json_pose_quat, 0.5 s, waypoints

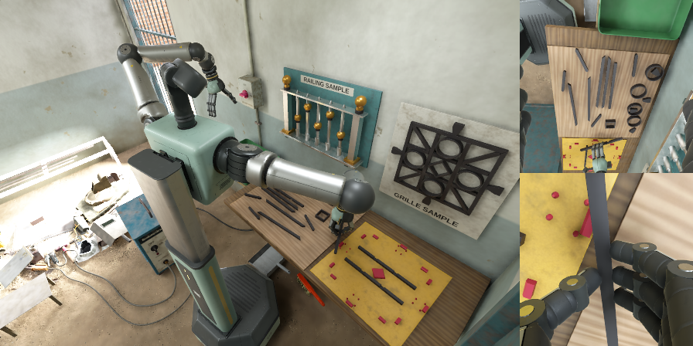R 366 -474 68, 0 0 -100, -25 97 0, 7, tips 0 -13 144, 23 11 146, 0 11 146, -23 12 147. L 444 244 489, 5 -17 -98, 98 -17 8, 126, tips 0 76 145, 23 -74 147, 0 -74 147, -23 -74 147. Base. Camera -403 -732 1058, 57 53 -63, 61 -78 -10
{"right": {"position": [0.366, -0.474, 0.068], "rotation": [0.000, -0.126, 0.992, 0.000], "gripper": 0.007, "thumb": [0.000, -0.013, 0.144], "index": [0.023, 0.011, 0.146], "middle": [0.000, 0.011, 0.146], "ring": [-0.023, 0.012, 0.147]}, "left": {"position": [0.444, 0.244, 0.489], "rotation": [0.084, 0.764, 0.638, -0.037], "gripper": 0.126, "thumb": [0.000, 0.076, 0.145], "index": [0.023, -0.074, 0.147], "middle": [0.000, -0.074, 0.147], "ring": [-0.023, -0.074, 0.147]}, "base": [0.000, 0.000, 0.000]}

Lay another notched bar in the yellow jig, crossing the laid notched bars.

{"right": {"position": [0.312, -0.599, 0.063], "rotation": [0.000, 0.065, 0.998, 0.001], "gripper": 0.000, "thumb": [0.000, -0.001, 0.139], "index": [0.023, 0.004, 0.144], "middle": [0.000, 0.006, 0.144], "ring": [-0.023, 0.004, 0.144]}, "left": {"position": [0.444, 0.244, 0.488]}}
